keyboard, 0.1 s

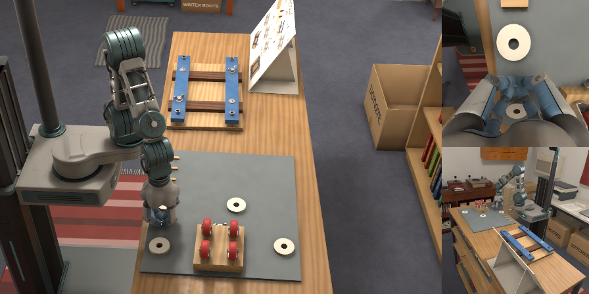R -142 1275 1108, 0 100 0, 66 0 -75, 7, tips 0 -11 158, 13 0 157, 0 15 157, -15 0 158. Base. Camera 1308, 2 67 75, 100 -2 0

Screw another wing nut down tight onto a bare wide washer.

> r4 x7
